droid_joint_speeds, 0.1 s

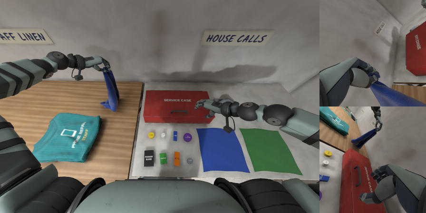R joints 154 78 16 131 23 -2 -89, 428 -219 1032, 18 19 -97, 66 70 26, 52, tips 12 7 104, 18 72 105, 3 72 105, -11 73 102. L joints 131 44 16 74 -23 -36 -62, 631 289 1137, 28 -29 -92, -61 68 -40, 0, tips 11 -40 102, 19 -47 106, 3 -49 106, -11 -41 102. Torso joints 795. Base. Head 0 55. Camera 126 0 1517, 57 0 -82, 0 -100 0

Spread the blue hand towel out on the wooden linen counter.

[0.02, 0.02, -0.01, 0.01, 0.02, 0.00, 0.00, 0.35, 0.000, 0.000, 0.000, 0.000, 0.000, 0.000, 0.000, 0.000, 0.000, 0.000, 0.000, 0.000, 0.38, 0.07, -0.07, 0.23, 0.06, 0.13, 0.10, 1.00, 0.000, 0.000, 0.000, 0.000, 0.000, 0.000, 0.000, 0.000, 0.000, 0.000, 0.000, 0.000, 0.000, 0.000, 0.000, 0.00, 0.00, 0.00]
